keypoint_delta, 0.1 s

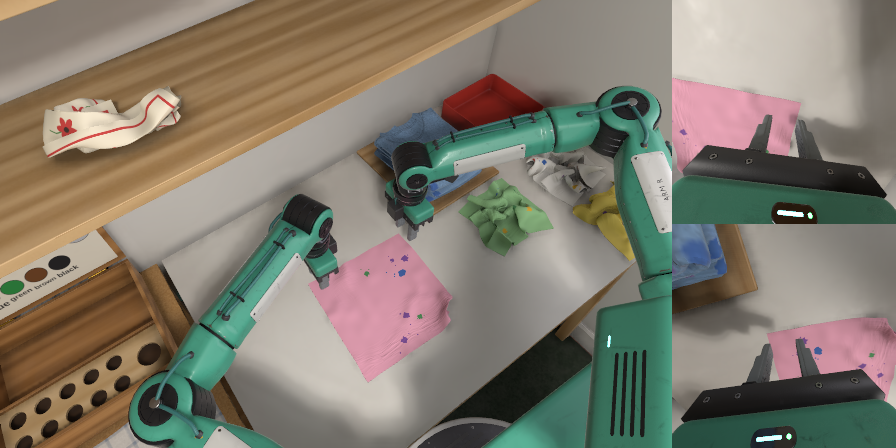R 102 873 601, 0 100 0, 51 0 -86, 35. L -94 872 486, 0 100 -1, -51 0 86, 35. Base. Camera 938, -5 81 58, 100 7 0

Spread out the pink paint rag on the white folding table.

R499503500 L499503500 B500500500
